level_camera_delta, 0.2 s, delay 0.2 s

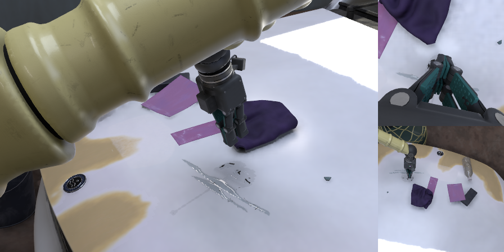R 92 513 959, 28 94 21, 60 0 -80, 0. Camera 1437, 0 46 89, 100 0 0

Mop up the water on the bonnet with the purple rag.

R496528492499500500501
